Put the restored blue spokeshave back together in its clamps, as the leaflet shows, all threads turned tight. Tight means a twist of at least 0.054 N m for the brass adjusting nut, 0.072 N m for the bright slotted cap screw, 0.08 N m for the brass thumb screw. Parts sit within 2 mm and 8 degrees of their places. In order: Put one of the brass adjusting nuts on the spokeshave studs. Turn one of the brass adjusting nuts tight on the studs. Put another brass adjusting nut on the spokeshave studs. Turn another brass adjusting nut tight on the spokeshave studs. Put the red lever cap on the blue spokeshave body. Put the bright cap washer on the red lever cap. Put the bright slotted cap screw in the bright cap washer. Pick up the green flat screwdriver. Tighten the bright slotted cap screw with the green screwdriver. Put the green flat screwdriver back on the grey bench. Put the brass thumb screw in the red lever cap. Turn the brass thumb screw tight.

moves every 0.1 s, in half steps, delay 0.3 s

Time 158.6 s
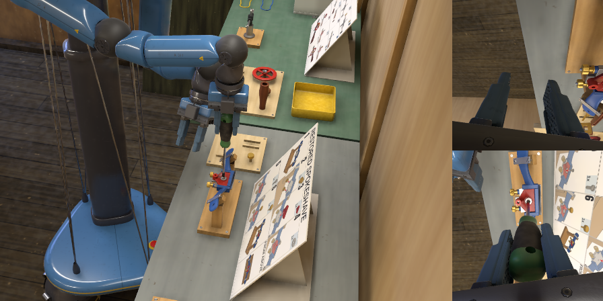C540 R510719528499600500599501483033e438672558 L484750547476587456588500453041e453727632

R502502499500598500500
R502502499500560500500
R500500500
R500496500500490500500
R500492500500466500500
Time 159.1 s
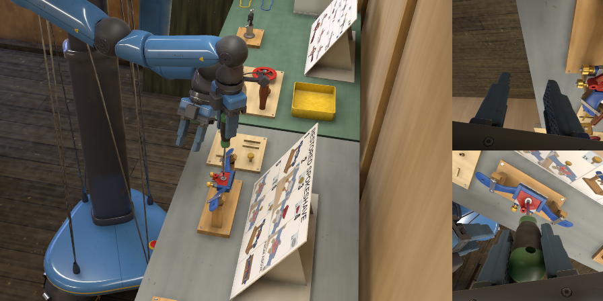C540 R510719528499600501543501410033e438671558 L484750547476587456588500453041e453727632

R500488500499432498500
R498490501500400500500
R498494501500386500500
R498496501500386500500
R498500501500386500500
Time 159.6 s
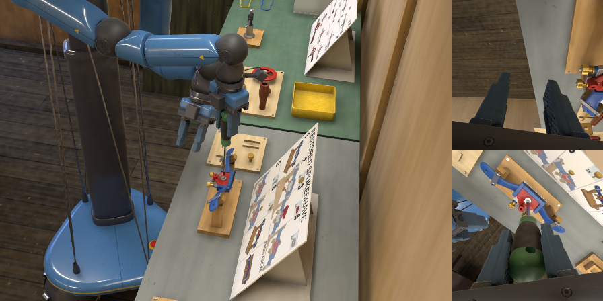C540 R510718528499600500572501431033e438671558 L484750547476587456588500453041e453727632

R500498500500384500500
R500498500500384500500
R497498500500384500500
R497500500500384500500
R499500498500384500500
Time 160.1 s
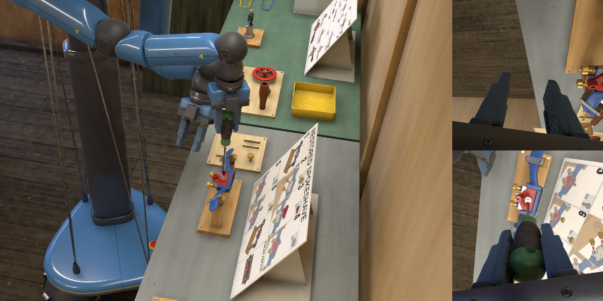C540 R510717528499600499594501534033e438672558 L484750547476587456588500453041e453727632

R499500498500384500500
R500500500500384500500
R500502500500384500500
R500502500500392500500
R500500500500434500500
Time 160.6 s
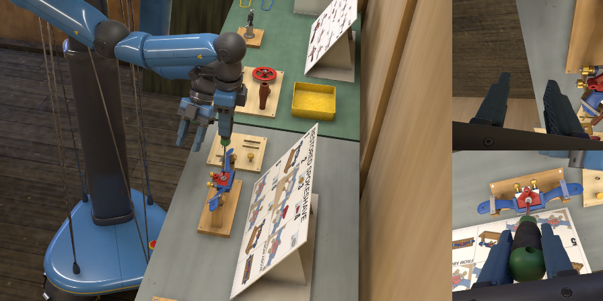C540 R510717528500600499510501600033e437673558 L484750547476587456588500453041e453727632

hold
hold
R498500501500500500500
hold
R500500500500502500500
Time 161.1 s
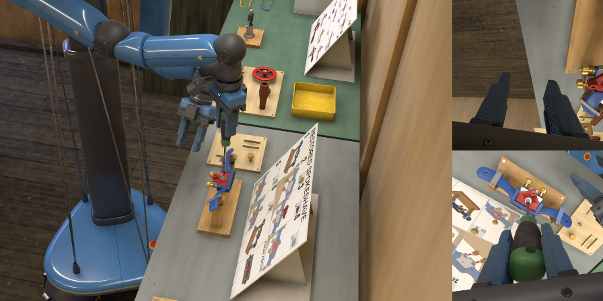C540 R510718528501600500450500586033e437673558 L484750547476587456588500453041e453727632

R500502500500516500500
R498504501500528500500
R498506501500520500500
R498506501500510500500
R500504500500516500500
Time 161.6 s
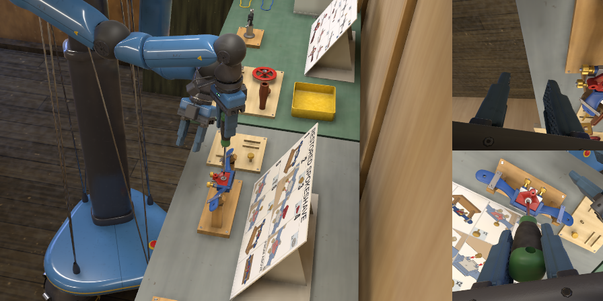C540 R510718528500600500457500590033e437673558 L484750547476587456588500453041e453727632

R500500500500534500500
R498500501500568500500
R498500501499600498500
R500500500500612500500
R500500500500614500500
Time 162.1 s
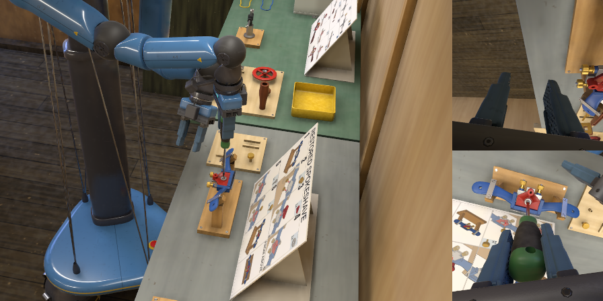C540 R510720528500600500482500598033e437674558 L484750547476587456588500453041e453727632

R500500500498616501500
R500500500498616501500
R500500500500616500500
R500500500500616500500
R500500500498616501500
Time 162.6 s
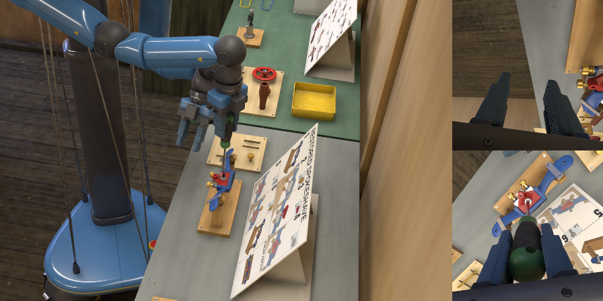C540 R510720528500600499579500562033e437674559 L484750547476587456588500453041e453727632

R500500500498616501500
R500500500500616500500
R499500498500616500500
R500500500500616500500
R500500500500608500500
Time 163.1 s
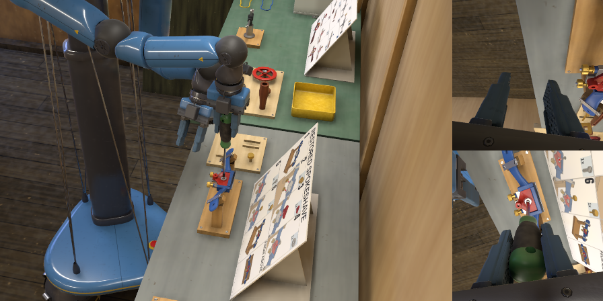C540 R510720528499600500590500456033e438672559 L484750547476587456588500453041e453727632

R500498500500566500500
R500496500
R500492500501490502500
R500488500501468502500
R498488501500434500500
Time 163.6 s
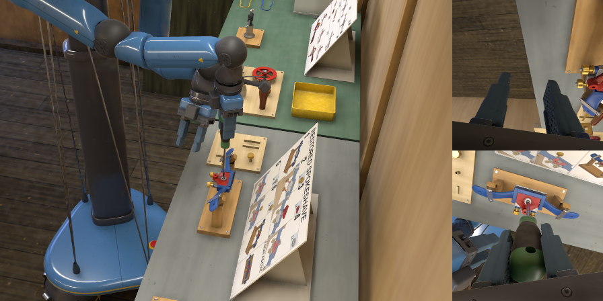C540 R510720528500600500525500403033e437672558 L484750547476587456588500453041e453727632

R498492501500400500500
R498496501500386500500
R498496501500386500500
R498500501500386500500
R498498501500384500500
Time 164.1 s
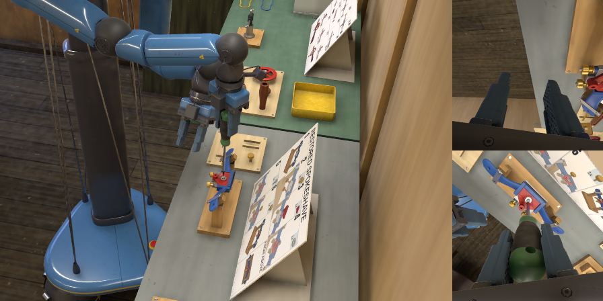C540 R510718528499600500576501435033e438671558 L484750547476587456588500453041e453727632

R498498501500384500500
R500498500500384500500
R499500498500384500500
R497500500500384500500
R497500500500384500500
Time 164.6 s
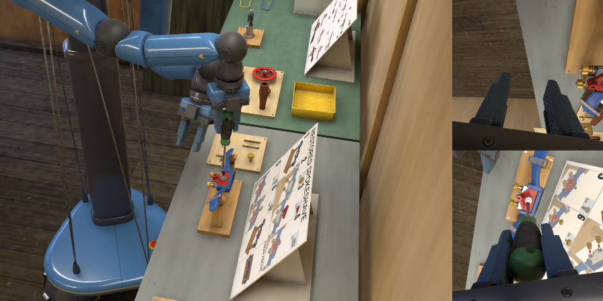C540 R510717528499600499592501540033e438672559 L484750547476587456588500453041e453727632

R499500498500386500500
R500502500500384500500
R500502500500392500500
R500500500500434500500
R500498500500478500500
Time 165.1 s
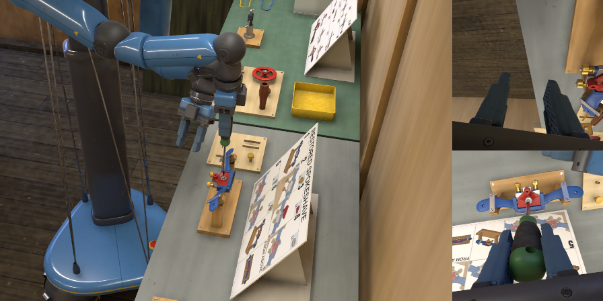C540 R510718528501600499504501600033e437674559 L484750547476587456588500453041e453727632

hold
hold
R500502500500504500500
R498506501500508500500
R498508501500506500500
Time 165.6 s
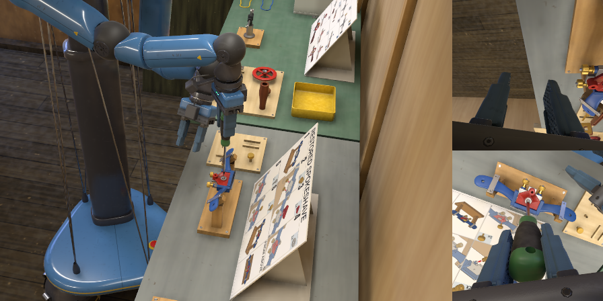C540 R510718528501600500464501593033e437674558 L484750547476587456588500453041e453727632

R500508500500504500500
R500502500500514500500
R500500500500530500500
R500500500500566500500
R498500501500600500500
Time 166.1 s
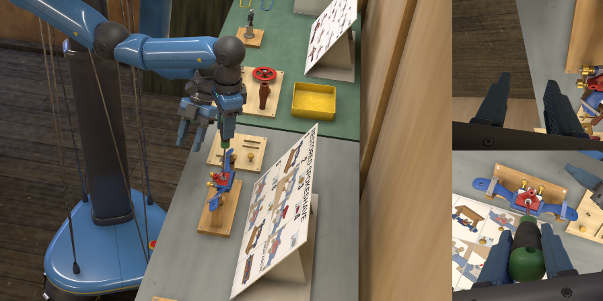C540 R510720528501600500470501595033e437674559 L484750547476587456588500453041e453727632

R498500501500612500500
R501500502500616500500
R501500502498616501500
R500500500500616500500
R500500500500616500500
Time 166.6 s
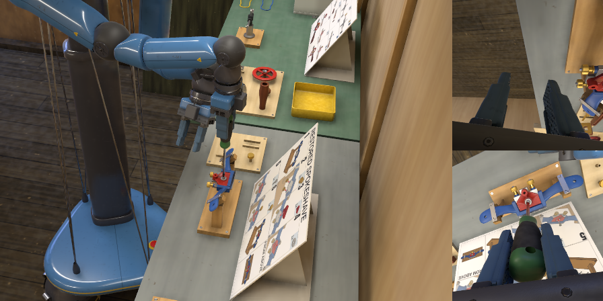C540 R510720528500600499538500593033e437674559 L484750547476587456588500453041e453727632

R500500500500616500500
R500500500498616501500
R500500500500616500500
R500500500500616500500
R500500500500616500500
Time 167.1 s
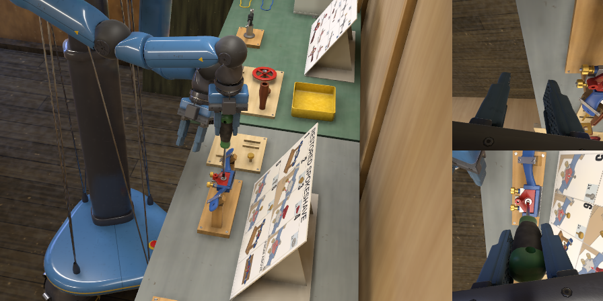C540 R510720528499600500600501495033e437673559 L484750547476587456588500453041e453727632

R500500500500616500500
R499500498501608502500
R499498498501566502500
R500496500
R498492501498490501500
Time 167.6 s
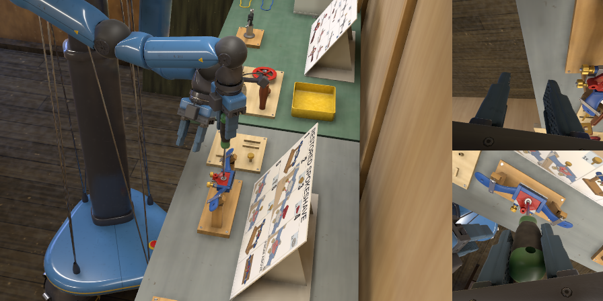C540 R510720528500600500539501408033e437672558 L484750547476587456588500453041e453727632

R498488501498468501500
R498488501500434500500
R500490503500400500500
R498496501500386500500
R500498500500386500500
